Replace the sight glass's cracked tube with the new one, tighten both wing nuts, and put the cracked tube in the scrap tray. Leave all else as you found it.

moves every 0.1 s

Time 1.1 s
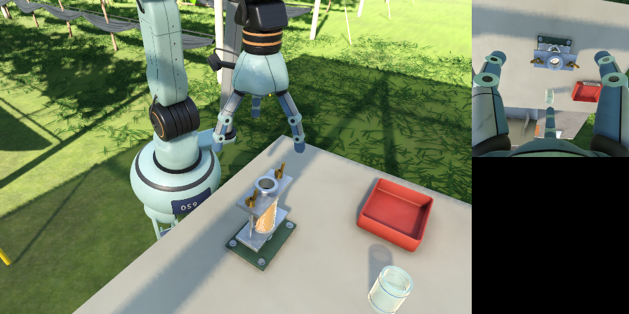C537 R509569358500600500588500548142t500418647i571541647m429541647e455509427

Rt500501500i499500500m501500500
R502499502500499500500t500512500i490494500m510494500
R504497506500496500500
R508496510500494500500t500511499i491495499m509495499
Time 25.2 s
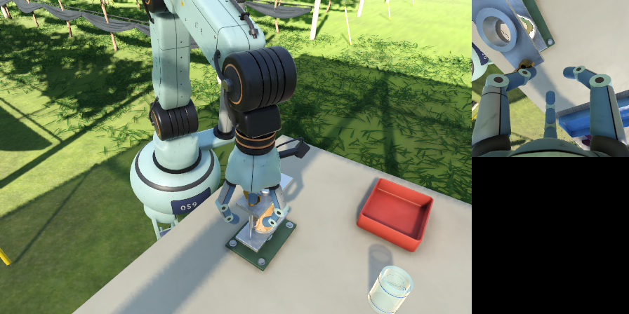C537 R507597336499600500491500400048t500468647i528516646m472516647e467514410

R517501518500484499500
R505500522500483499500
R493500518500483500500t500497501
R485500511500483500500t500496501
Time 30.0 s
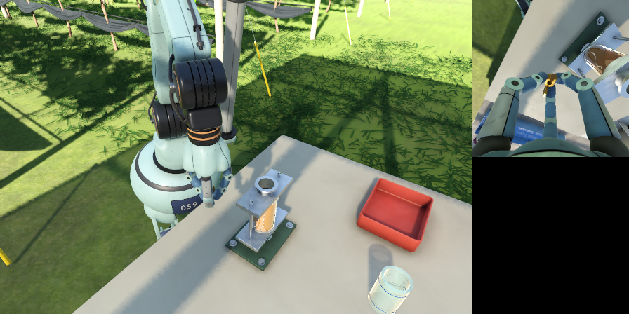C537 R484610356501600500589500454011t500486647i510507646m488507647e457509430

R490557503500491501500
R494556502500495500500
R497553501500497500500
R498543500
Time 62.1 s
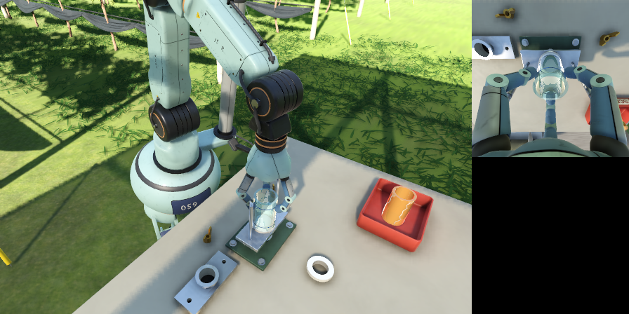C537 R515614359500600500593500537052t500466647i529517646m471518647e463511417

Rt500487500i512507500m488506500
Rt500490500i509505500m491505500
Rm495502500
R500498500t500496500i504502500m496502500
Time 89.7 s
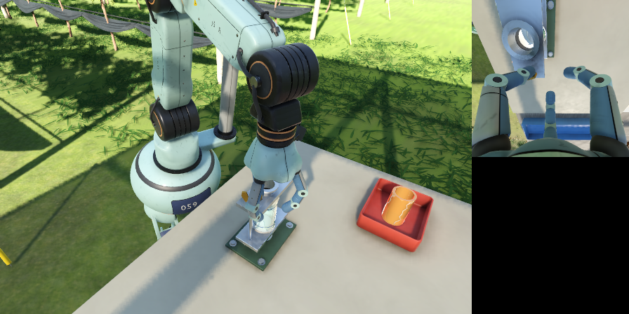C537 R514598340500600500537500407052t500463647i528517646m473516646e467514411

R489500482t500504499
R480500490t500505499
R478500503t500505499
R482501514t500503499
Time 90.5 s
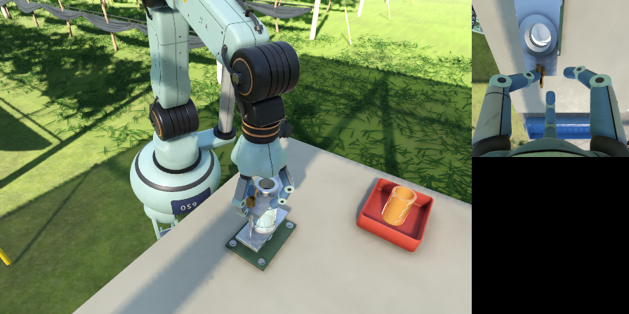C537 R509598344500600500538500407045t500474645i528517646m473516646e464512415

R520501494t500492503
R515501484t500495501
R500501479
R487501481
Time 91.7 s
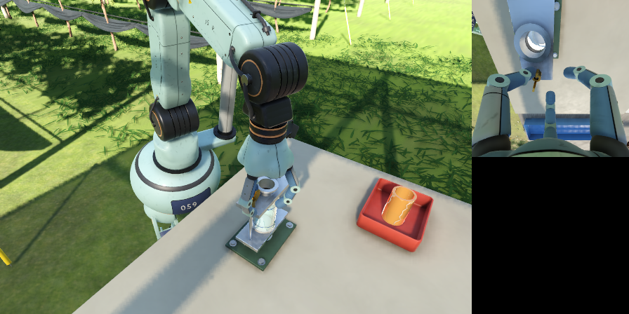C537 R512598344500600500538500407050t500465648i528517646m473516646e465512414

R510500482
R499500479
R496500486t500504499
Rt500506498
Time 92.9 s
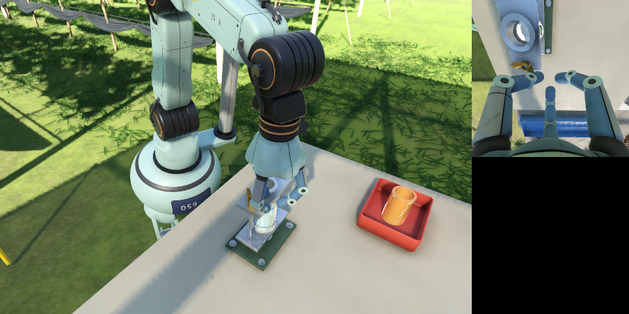C537 R515592339500600500542500409027t500476645i518510643m482510643e468514410

R509491546500471500500
R512496558500463500500i505503502m495503502
R513499561501459500500
R514504562501458500500
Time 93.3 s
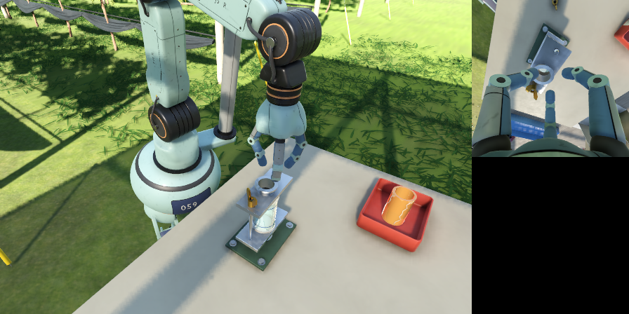C537 R520591364500600499584500446044t500470647i526515647m474515647e459510422

R513510561501459500500
R512523557501463500500
R511537549501468500500
R509549536501475500500
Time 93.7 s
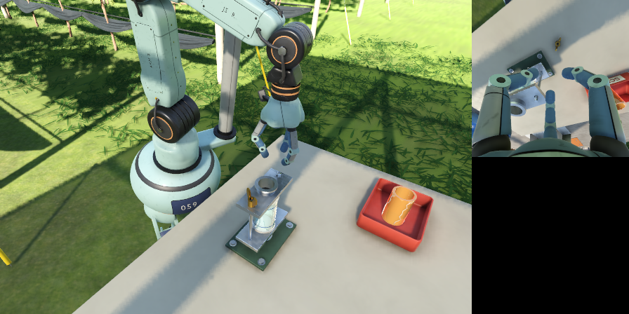C537 R525603387500600499600500496044t500470647i526515647m474515647e452510425

R506557527501482500500
R504561517501489500500
R503557509501494499500
R501545505501497499500
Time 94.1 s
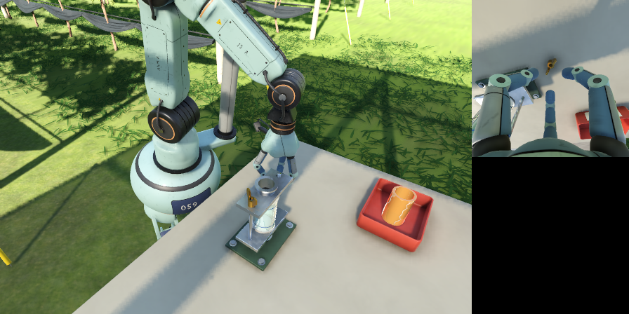C537 R526628394499600500599501511044t500470647i526515647m474515647e461511419

R500532502
R500516500
hold
hold
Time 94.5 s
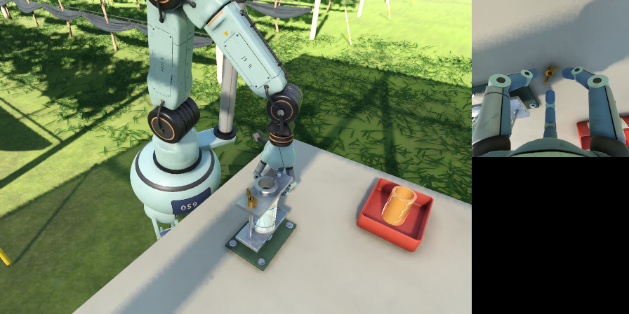C537 R526634394500600500599500512044t500470647i526515647m474515647e467512417

hold
hold
R500507500500501500500t500505500i495497500m505498500
R500514501500502500500
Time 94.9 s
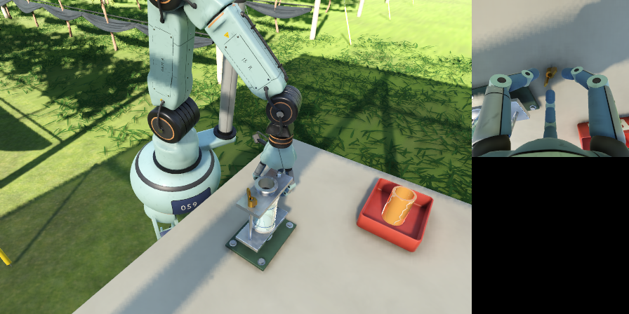C537 R526636394500600500599500511040t500472647i524514647m476514647e468512416

R500517500500502500500t500505500i495497500m505497500
R500515500500502500500t500505500i495497500m504497500
R500509500t500505500i495497500m504497500
Rt500505500i495497500m505497500
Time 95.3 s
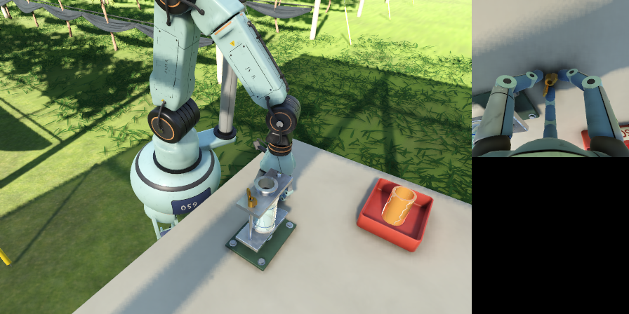C537 R526642394500600500600500509027t500479647i518511647m481511647e472514414

Rt500505500i495497500m505497500
Rt500505500i495497500m505497500
Rt500505500i495497500m505497500
Rt500505500i495497500m505497500
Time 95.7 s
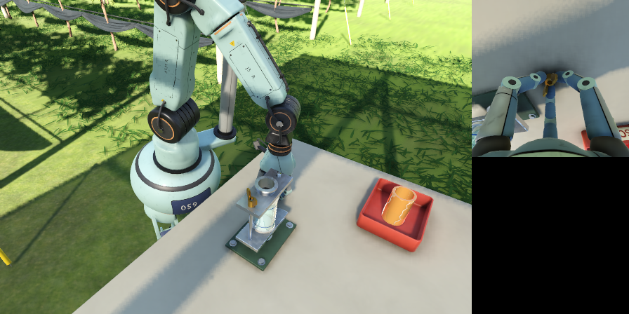C537 R526642394500600500600500509016t500484647i513508647m486508647e472514414

Rt500500499i495497500m505497500
Rt500499499i499499499m506497499
Rm506496499
Rt500506498i494497497m504497497
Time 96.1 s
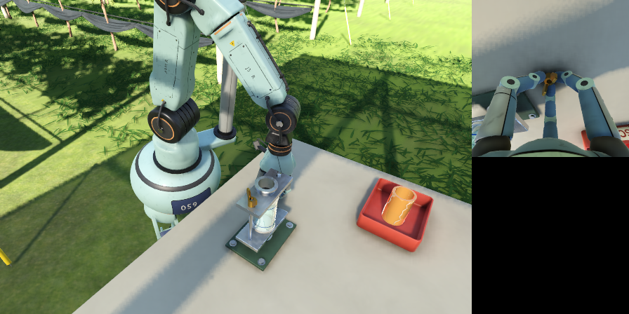C537 R526642394500600500600500509013t500482647i513507647m490506648e472514414

Rt500510497i489494495m507496495
hold
Rt500507497i490493495
Rm507496496
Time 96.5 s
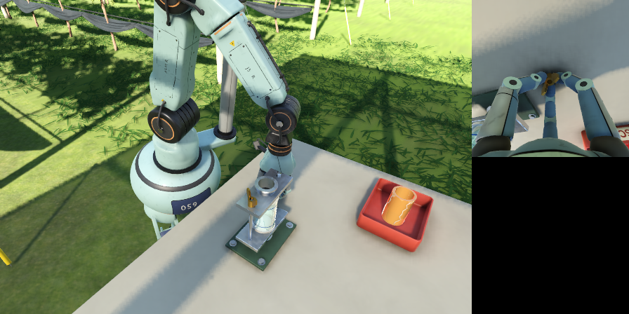C537 R526642394500600500600500509011t500485647i511508647m490506647e472514414

R500498500
R499490500i491492494
R499479500
R500464500
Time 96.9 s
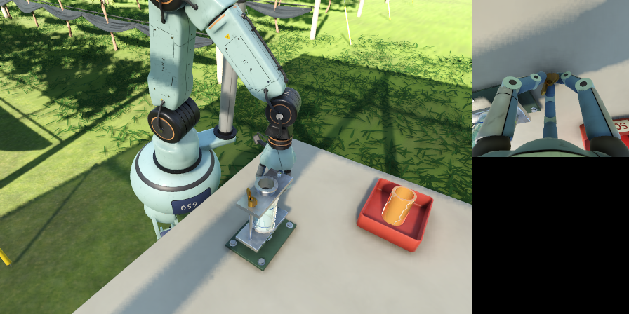C537 R526635395500600500600500509011t500484647i511507647m490505646e468512416

R500452498i492492495m508497496
R499444496500501500500
R499441494500502500500t500509496i491491494m509496495
R499441490500503501500t500510496i489490493m510496495
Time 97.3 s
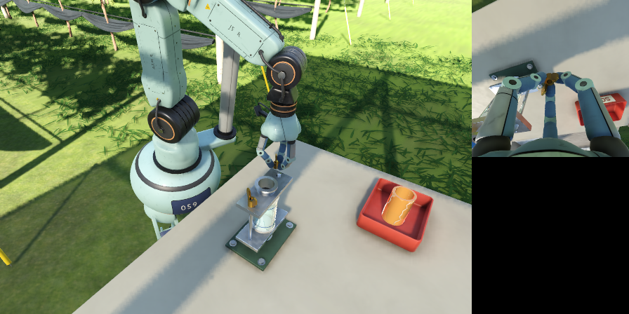C537 R526610392500600500600500507011t500484647i511507647m490506646e455510422

R498445484500504501500m510495495
R497457471500507500500
R496470459500511500500
R496487456500512501500
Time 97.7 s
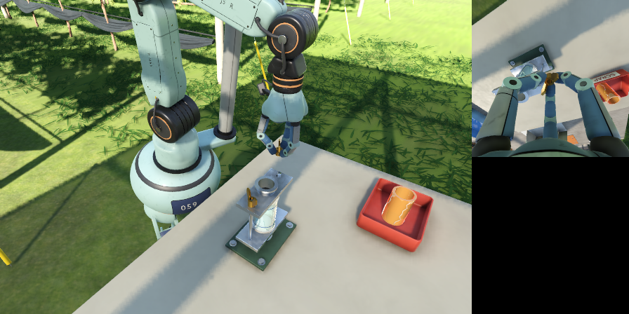C537 R524593379500600500600500494010t500484647i511507647m490505646e452510425

R497500460500510501500
R498508474500506500500
R499510489499503500500
R499507498
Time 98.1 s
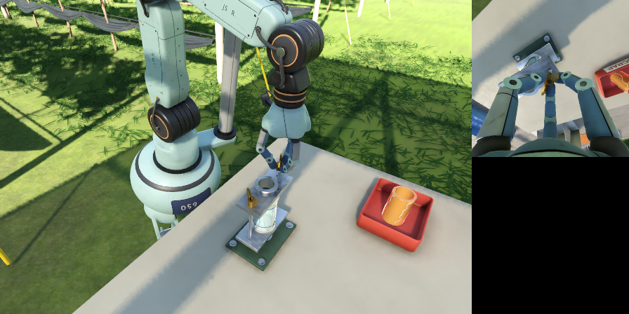C537 R523596369500600501599500486010t500484647i511507647m490505646e458510422

Ri489489492m509496495
hold
hold
R501503501
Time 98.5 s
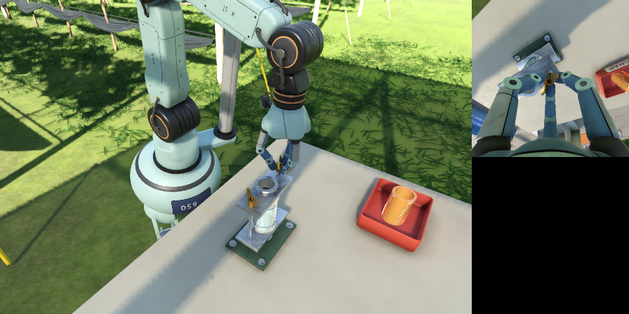C537 R523597369500600500599500486010t500484647i511506647m490505646e458510422

R502506501
R501506500
R500506500
R500506500
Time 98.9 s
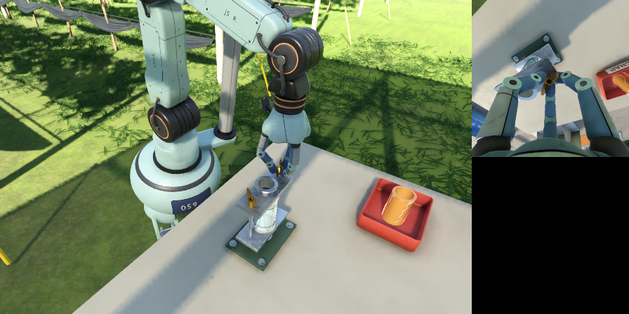C537 R524600369500600500599500486010t500484647i511506647m490505646e459510421

R500505500
Rt500511495m508496496
R500501500
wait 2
Rt500505498i494494497m504498498
R501500500t500499500i499500500m501500500
Rt500498500i502501500m498501500
R500500500t500496500i504502500m496502500
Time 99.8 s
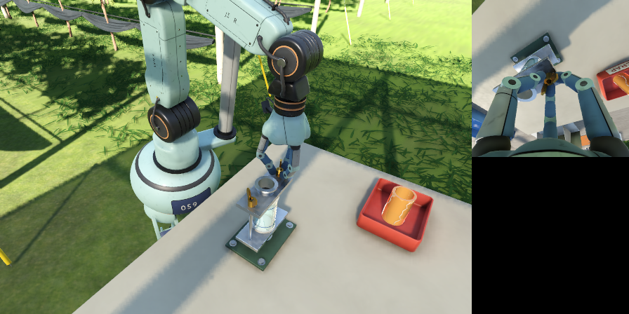C537 R524600369500600500599500486013t500482647i512507647m489506647e459510421

R501499501t500491499i511506499m489507499
R503497501t500482499i519511499m483510500
R504495501t500488499i514508499m486508500
R505495501t500494500i507504500
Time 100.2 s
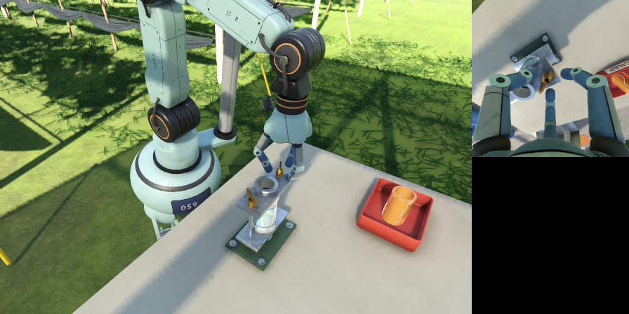C537 R525599370500600500599500486045t500468646i527515646m476514646e459510421

R505495502i501501500
R505495502
R503496501t500501500
hold
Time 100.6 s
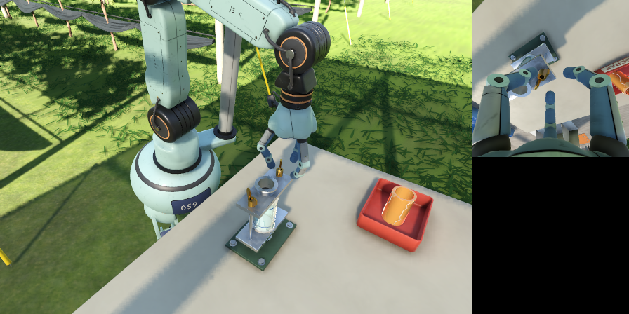C537 R527597370500600500599500486048t500468646i528516646m472516646e460511420

hold
hold
R508500507
R516500511
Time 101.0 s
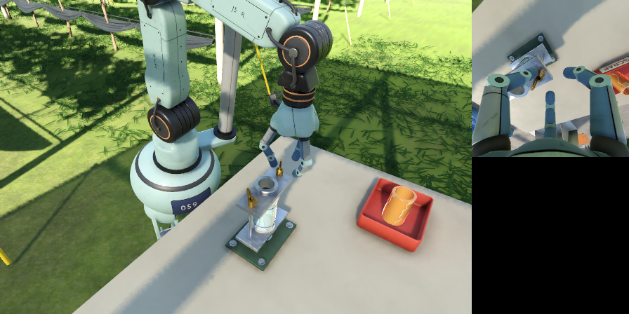C537 R529597372500600500599500486048t500468646i528516646m472516646e460511420

R520501505
R520501494
R514500484
R505500479t500504499
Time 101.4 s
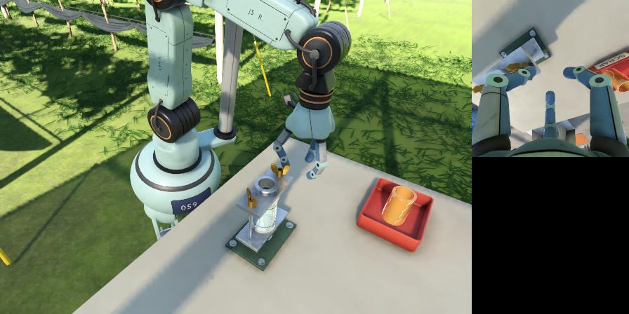C537 R536597369500600500599500485049t500466647i528516646m472516646e466512416

R493500480
R483501486t500502500
R479501497
R480500508
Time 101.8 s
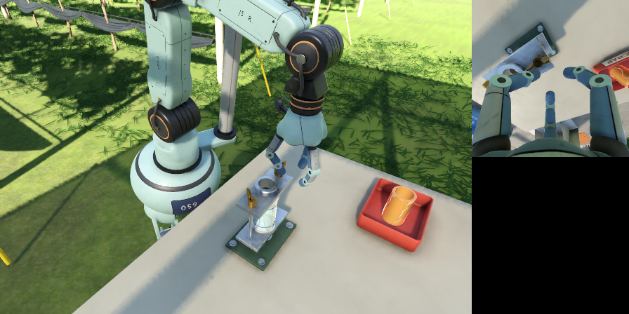C537 R529597365500600500599500486045t500473645i528516646m472516646e465512417

R488500517t500496501
R498501522t500494501
R509501519t500494501
R517501514t500494502
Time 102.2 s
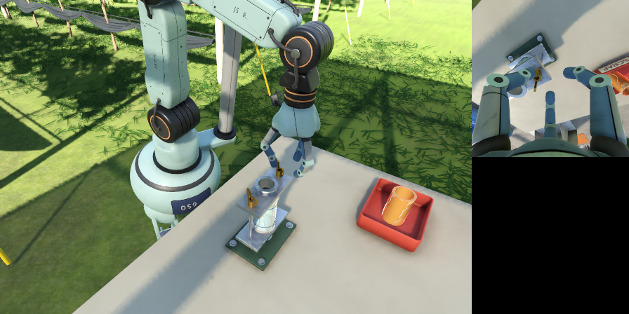C537 R530597373500600500599500486050t500465647i528516646m472516646e460511420

R521500501
R519500489t500502500
R510501481t500505499
R499501478t500506498
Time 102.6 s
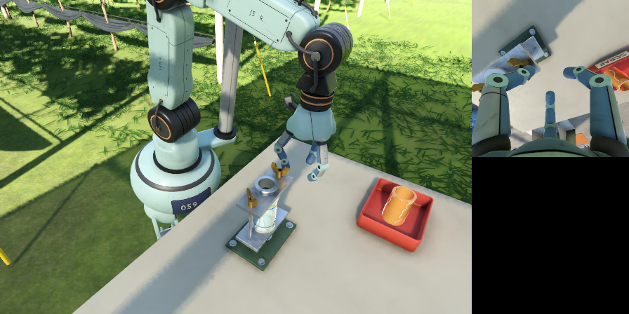C537 R536598368500600500599501485050t500465647i528516646m472516646e466512416

R487500483t500506498
R480500491t500503499
R479500503
R483501513t500497501
